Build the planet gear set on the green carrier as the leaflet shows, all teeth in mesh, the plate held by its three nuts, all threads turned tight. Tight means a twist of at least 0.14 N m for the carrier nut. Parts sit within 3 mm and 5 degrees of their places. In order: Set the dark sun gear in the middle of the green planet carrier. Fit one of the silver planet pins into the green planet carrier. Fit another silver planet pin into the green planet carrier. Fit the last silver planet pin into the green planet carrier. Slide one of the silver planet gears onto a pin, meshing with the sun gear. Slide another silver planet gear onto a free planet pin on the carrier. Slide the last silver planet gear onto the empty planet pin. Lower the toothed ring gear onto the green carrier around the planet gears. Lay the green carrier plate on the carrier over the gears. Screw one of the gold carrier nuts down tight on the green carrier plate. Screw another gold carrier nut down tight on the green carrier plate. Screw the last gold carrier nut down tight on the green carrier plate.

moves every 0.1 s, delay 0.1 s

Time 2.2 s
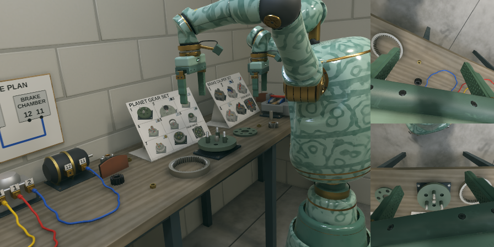C516 R570565563500600500450501413110e587517632 L499548483500600500451500413110e549490431

hold
L501499499
L500499497
L499499492501500500500
L499499487502501501500
L499499483503501501500e509509486
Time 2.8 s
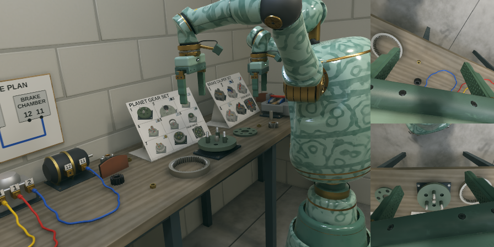C516 R570565563500600500450501413110e587518632 L499548482500600501451501413110e550490430

L499500479503501501500e511510484
R501499500 L499502476504502501500e511514481
L500504473505503500500
L501507472505504500500
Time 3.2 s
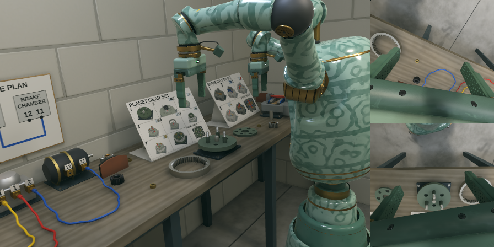C516 R570565563500600500450500413110e587517632 L498548473499600506449505414110e554496423

L501511474506506500500
L501514477506508500500
L501518480506510500500e504533481
L501521485507513500500e500537483
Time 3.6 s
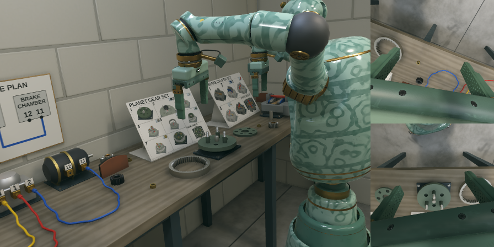C516 R570565563500600500450500413110e587517632 L498553462500599516442513420110e557507413

L500524491507515500500e496540486
L498524498506517500500e491538491
L497524505506520501500e487536495
L496523510505522502500e483534499
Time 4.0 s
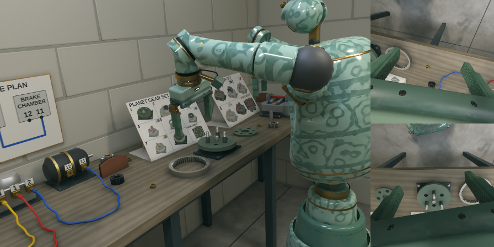C516 R570565562500600500450500413110e587518632 L498563458505596526426521437110e556524407

L494520515503523503500e479531503
L493517519502524503500e474525508
L492512521501525504500e473520510
L491508522499525506500e474513512
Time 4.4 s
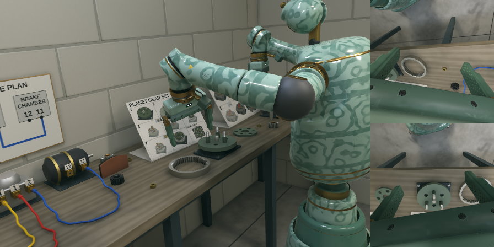C516 R570565563500600500450501413110e587518632 L495572464512595529408521467110e547537408

L491505522498525507500
L491502521496524507500
L490498519495523507500
L490494517494521507500
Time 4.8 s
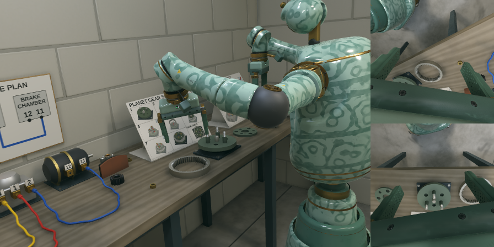C516 R570565563500600501450501413110e587517632 L491575473513597522401512504110e536542415

L491493514494519507500
L492492511494517507500
L492491508494514506500
L493491506494512505500e491486508
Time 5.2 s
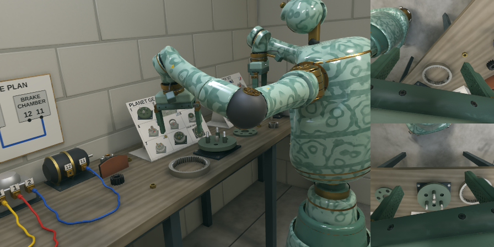C516 R570565563500600501450501413110e586517632 L487573480507599510406504533110e527543422

L495492504494510505500
L496492502496507504500
L497495501497505502500
L498497501498503502500
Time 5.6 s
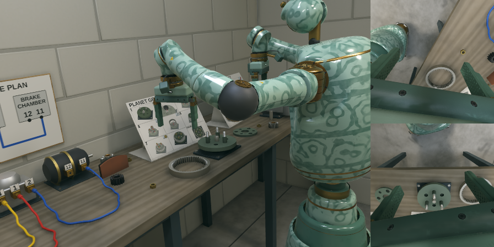C516 R571565563500600501450501413110e587517632 L484569482501600502411501547110e523539426

hold
L501499500
hold
hold
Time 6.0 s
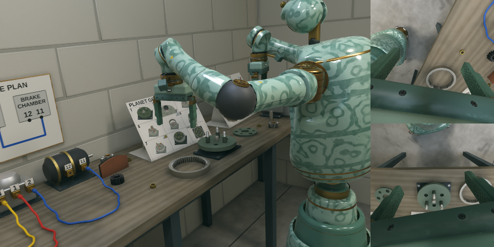C516 R570565563500600500450501413110e587517632 L484568482500600500413500549110e523539427

R499500502500505500500 L500511492500495500462
R499500504500511500500 L500523483500489500500
R498500504500515500500 L501534474501485500500
R497499505500518500500 L501540469501483500500
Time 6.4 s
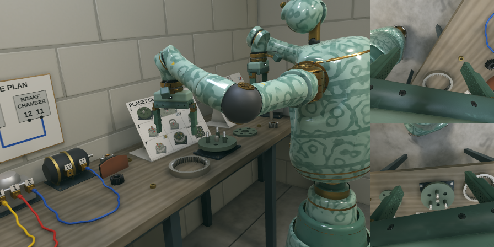C516 R570565564500600500441501419110e587518633 L483575477500600500408500539110e525541424

R497499507500519500500 L500543467500482500500
R497500507500519500500 L500544467500481500500
R496500507500519500500 L500543468500481500500
R496500507500520500500 L500542468500481500500
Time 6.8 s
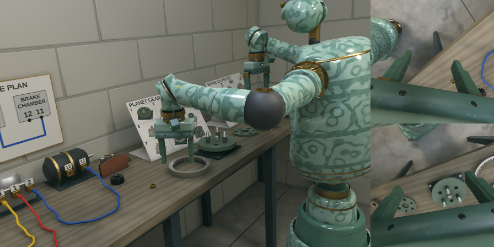C516 R568565566501600500421500439110e588519635 L483594463500600500401500512072e535543415

R497500507501520500500 L500543468501481500500
R497500507501519500500 L500542468501482501500
R496499506500519500500 L501533474500485501500
R496499506500519500500 L501523482500489500500
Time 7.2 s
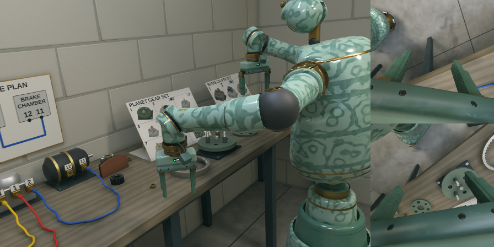C516 R567565569501600501407501465110e590520637 L483613449500600501401500485072e542542411

R497500507500519500500 L500512491500494500500
R497500507500519501500
R497500507500519501500
R497500507500519500500e501505502
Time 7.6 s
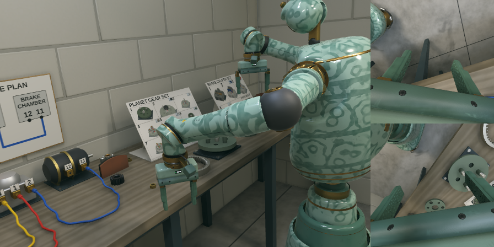C516 R565565572500600500400500493110e591521638 L483617446500600500403500477072e543542410

R497500506500519500500e501507504
R496499506500519500500
R497499507500520500500
R497500507500520500500
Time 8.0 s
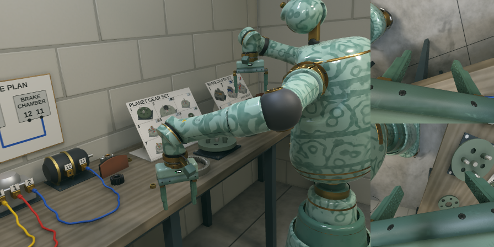C516 R563565575500600500403500522110e592523640 L483617446500600500403500477072e543542410

R497500507500519500500
R496500507501519500500
R496500506501519500500
R497500506500519500500
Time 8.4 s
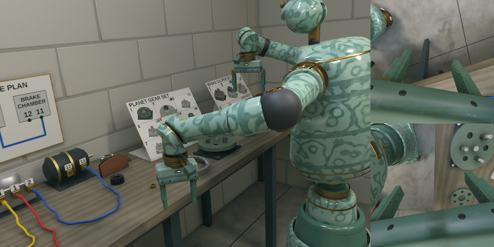C516 R562565578500600501413500550110e593524641 L483617446500600500403500477072e543542410

R497499507500519500500
R497499507500519500500
R497500506500519500500
R496500506500519500500
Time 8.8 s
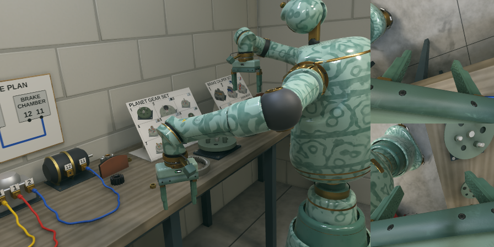C516 R560565581501600500431500573110e594525642 L483617446500600500403500477072e543542410

R496500507500519500500
R497500507500520501500
R497500507500520501500
R497499506500519500500
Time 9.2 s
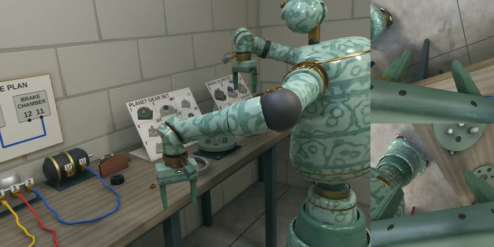C516 R559565584500600500456500590110e595527644 L483617446500600500403500477072e543542410

R496499506500519500500e500505501
R496500507501519500500e500507502
R497500507501519500500e501504502
R497500507500519500500
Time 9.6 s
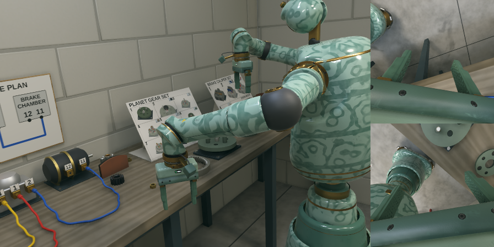C516 R557565587500600500484500599110e596529645 L483617446500600500403500477072e543542410

R497500506500519500500
R497500506500519500500
R497499506500519500500
R497499507500519500500
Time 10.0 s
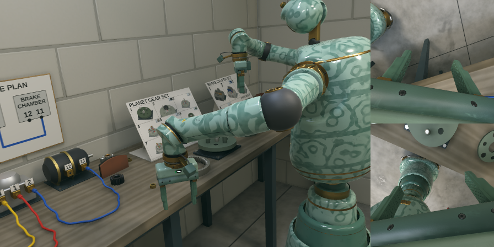C516 R555565590500600500513500599110e596530645 L483617446500600500403500477072e543542410

R496500507500519500500
R496500507500520500500
R497500507500520500500
R497500506500519500500
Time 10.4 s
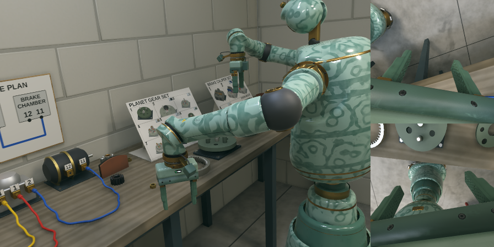C516 R553565593500600500541500591110e597531646 L483617446500600500403500477072e543542410

R497500506501519500500
R496500506501519500500
R497499507500519500500
R497499507500519500500
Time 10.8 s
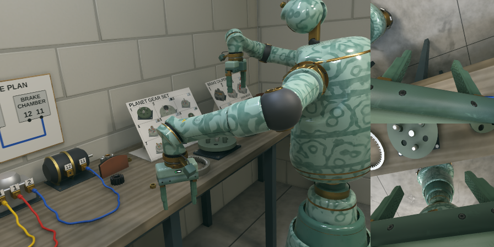C516 R552565595500600500566500575110e597532647 L483617446500600500403500477072e543542410

R497500507500519500500
R496500506500519500500e499507500
R496500506500519500500
R497500506500519500500
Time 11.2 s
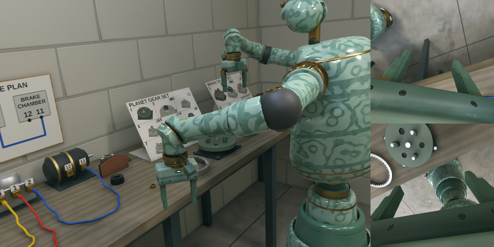C516 R550565598500600500585500553110e598534647 L483617446500600500403500477072e543542410

R497500507501520500500e503496502
R497500507501519500500
R496499507500519501500
R497499507500519500500
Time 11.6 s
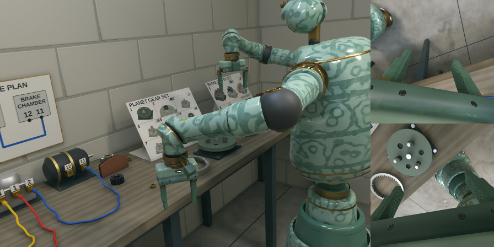C516 R549565601500600500596500526110e598534648 L483617446500600500403500477072e543542410

R497500507500519500500e502498501
R497500506500519500500e504496502
R497499506500519500500e502499501
R496499506500519500500
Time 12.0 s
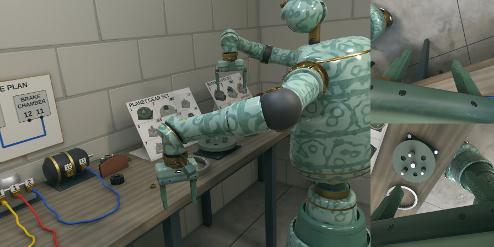C516 R547565604500600500600500497110e599534648 L483617446500600500403500477072e543542410

R496500507500520500500
R497500507500520500500e502497501
R497500507501519500500
R497499506501519500500 L501499500
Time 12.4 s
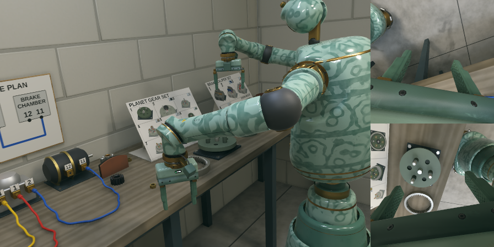C516 R545565607500600500595500468110e600534648 L483617446500600500403500477072e543542410

R496500506500519500500
R497500506500519500500
R497500507500519501500e502497501
R497499507500519501500
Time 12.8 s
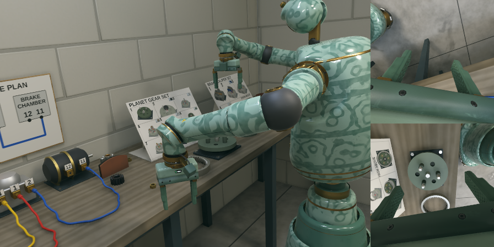C516 R544565610500600500582500442110e600535648 L483617446500600500403500477072e543542410

R497499507500519500500
R496500506500519500500
R496500506500520500500e500499500
R497500507500520500500e501495500
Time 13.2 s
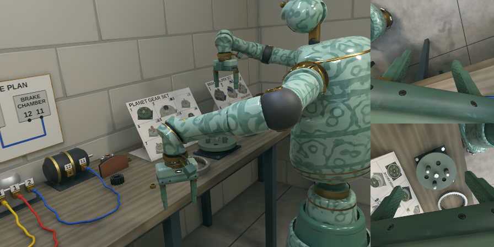C516 R542565613500600500561500421110e600534649 L483617446500600500403500477072e543542410

R497499507500519500500e502498501
R497499507500519500500e500501500
R497500506500519500500e499503500
R497500506501519500500e498502499
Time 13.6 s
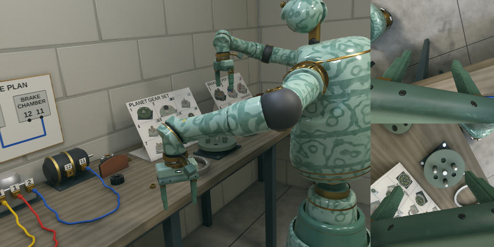C516 R540565616500600500535500406110e601534649 L483617446500600500403500477072e543542410

R497500506501519500500e498504499
R497499506500518500500
R497500505500515500500
R498500504500511500500
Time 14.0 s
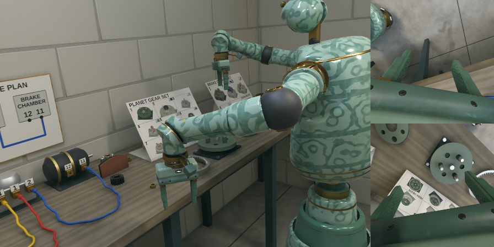C516 R539565619500600500508500400110e600535649 L483617446500600500403500477072e543542410

R499499502500506501500
hold
hold
hold
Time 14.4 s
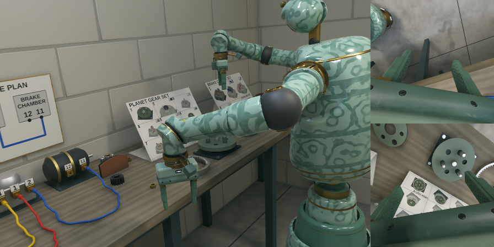C516 R538565619500600500501500400110e600536649 L483617446500600500403500477072e543542410

B501500499
R501500500 B503502495
B507504489
B511505483
B514506479
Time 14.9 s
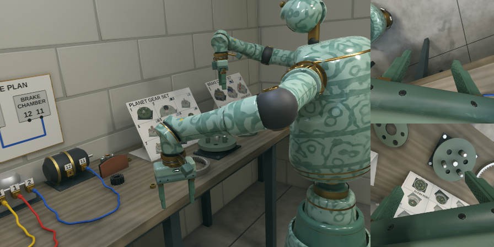C516 R539565621499600500499500400110e600536649 L480617448500600500402500479072e539542411

B517508474
B520510469
B523511465
B524511463
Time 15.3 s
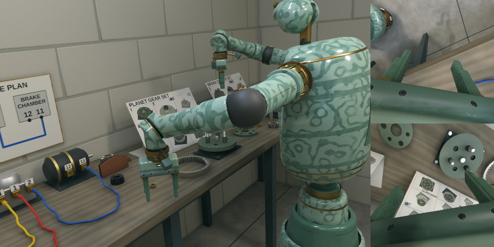C516 R539565628499600500491500400110e602536652 L467617460500600500401500486072e523542419

B526512460
B527513458
B528513457
B529513457
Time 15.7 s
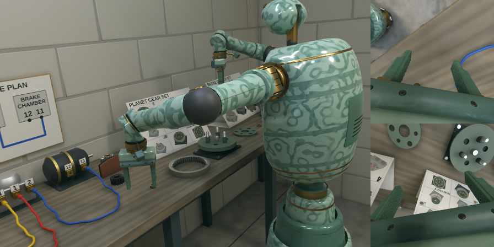C516 R540565639500600500480500402110e606536655 L449617481500600500400500498072e500542434

B528513458
B526512459
B525512461
B524511464
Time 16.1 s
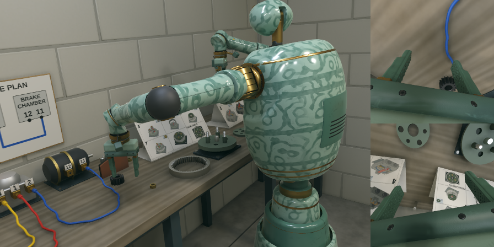C516 R542565651500600500467500405110e610536658 L432617506500600500401500511072e476542452

B522510467
B518509471
B515507476
B512506481
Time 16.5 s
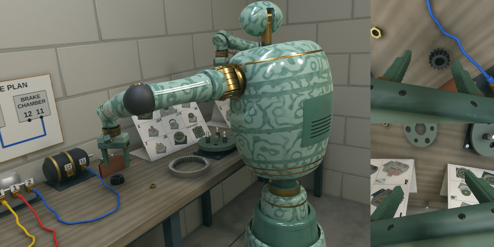C516 R545566660500600500458500409110e613536660 L421617527500600500402500521072e460542469

B509504486
B506503492
hold
hold
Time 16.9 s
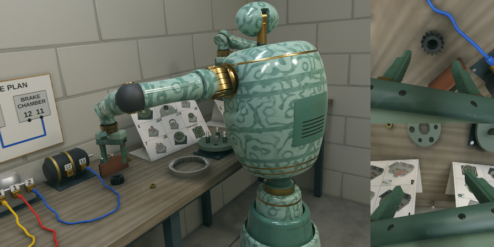C516 R547565664500600500454500411110e615536661 L417617537500600500403500525072e453542477

hold
hold
hold
L500510498500498500500
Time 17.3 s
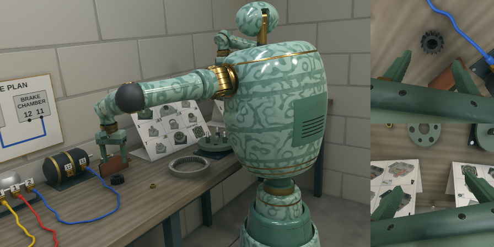C516 R547565664500600500454500411110e615536661 L417617536500600500403500525072e453542477

L501520496500496500500
L501526496500495500500
L500526497500495500500
L500523498500496500500
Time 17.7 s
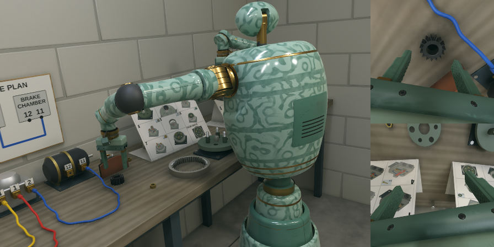C516 R547565664500600500454500411110e615536661 L417623535500600500402500522072e452543478

L500519498
L500515499
L501512500
L501507500
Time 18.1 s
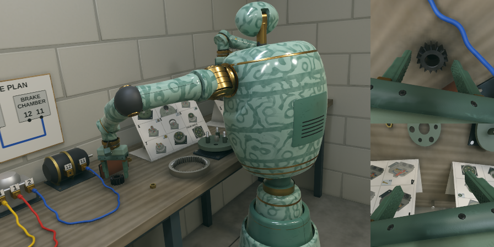C516 R547565664500600500454500411110e615536661 L417634534501600500401501517072e451545480

hold
hold
hold
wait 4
L500499500500500500460
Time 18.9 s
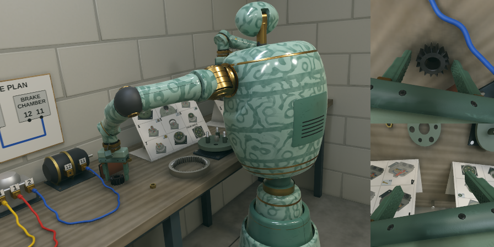C516 R547565664500600500454500411110e615536661 L417635535500600500401500517072e451546481

L500499500500500500460
L500499500500500500460
L501500500500500500490
L501495500500500500490
L501487500500500500490
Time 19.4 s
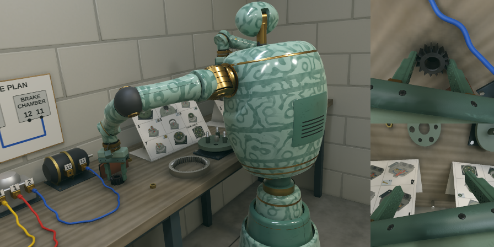C516 R547565664500600500454500411110e615536661 L417635535500600500401500517054e451546481

L508482504
L522481513
L535483521
L542485525
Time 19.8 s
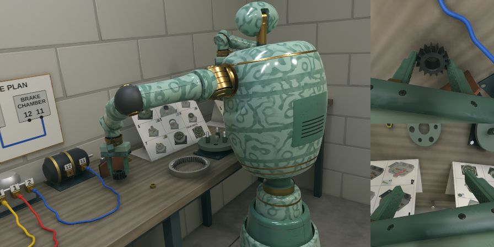C516 R547565664500600500454500411110e615536661 L421629537500600500401500517054e452544479

L546486528501501500500
L547486528
L547486528
L546486528
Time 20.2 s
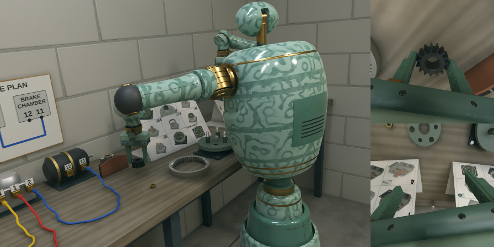C516 R547565664500600500454500411110e615536661 L440623548499600500402499518054e451544480

L547485528
L546485528500501499500
L546486527e487511535
L546486527e487509541
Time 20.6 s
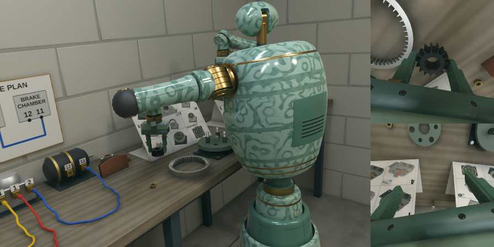C516 R547565664500600500454500411110e615536661 L460618560499600500402499519054e446549490

L546486527e488508547
L546486528500500499500
L546486528
L546486527
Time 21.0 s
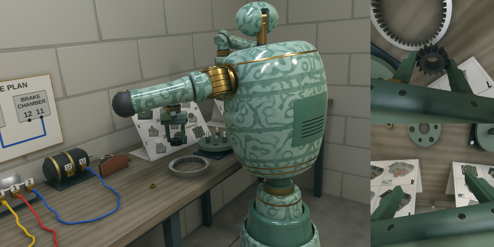C516 R547565664500600500454500411110e615536661 L478613570499600500402499519054e442553511

L546486527
L546485527500501499500
L546486527
L545486527
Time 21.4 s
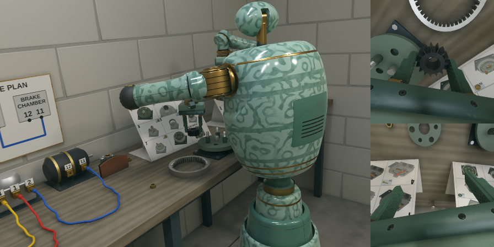C516 R547565664500600500454500411110e615536661 L500606584499600500402499520054e444552539

L545488527
L546492528
L539501523e527502541
L525511515
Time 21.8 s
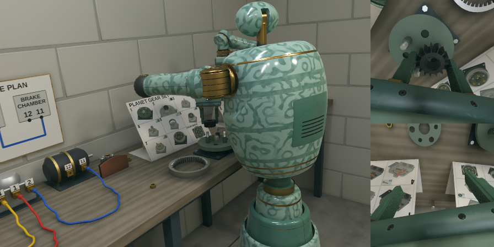C516 R547565664500600500454500411110e615536661 L520602595499600500402499520054e455546564

L512513507
hold
hold
L500499500
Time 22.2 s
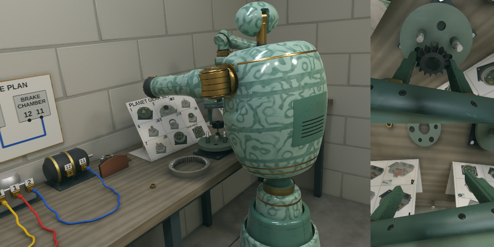C516 R547565664500600500454500411110e615536661 L527606599500600500402500520054e461550571

L500499500500501500500
hold
hold
L496510501500499500500
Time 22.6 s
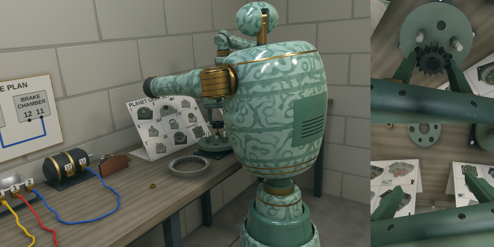C516 R547565664500600500454500411110e615536661 L527606599500600500402500521054e461550571

L492520503
L493521502
L497517500
L500512500
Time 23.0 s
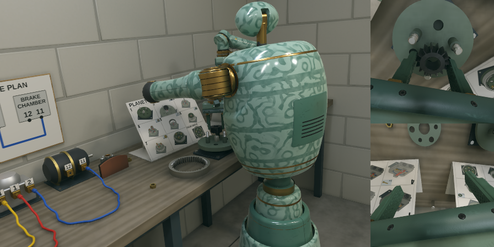C516 R547565664500600500454500411110e615536661 L525613600500600500402500520054e460556568

L501509500
L501509499
L500511499e501514496
L500513500e501515496
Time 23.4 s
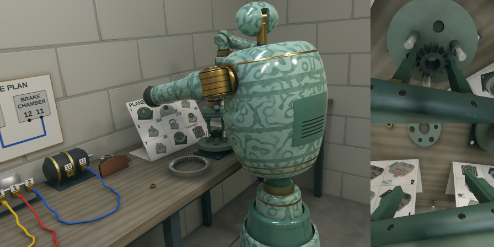C516 R547565664500600500454500411110e615536661 L525618600500600500402500520054e460560568

L500512500
L500507500
hold
hold
